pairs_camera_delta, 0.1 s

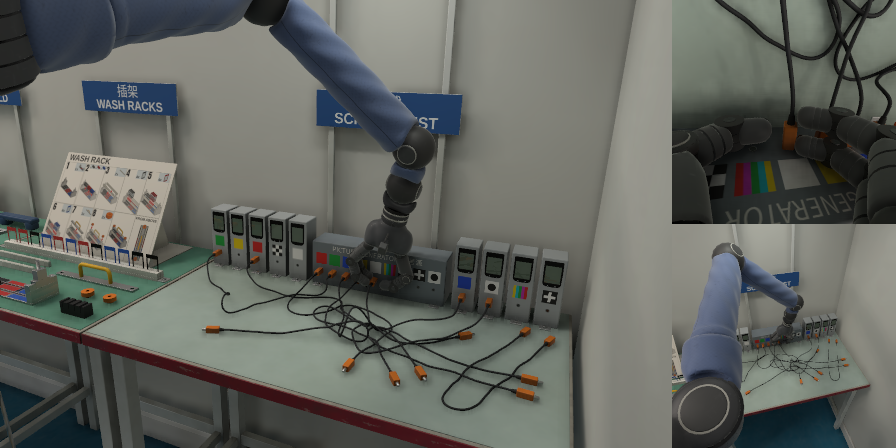R 92 146 1237, -21 87 45, -92 -34 22, 22, tips 0 -23 159, 15 21 160, -15 22 160. Base. Camera 543, 2 -95 -30

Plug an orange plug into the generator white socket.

position x=+0 y=+0 z=+1 rotation rx=+0.0 ry=+0.0 rz=+0.0 grip=+2 thumb thumb_x=+0 thumb_y=+0 thumb_z=+0 index index_x=+0 index_y=+1 index_z=+0 middle middle_x=+0 middle_y=+0 middle_z=+0 | base forward=+0 left=+0 turn_left=+0.0
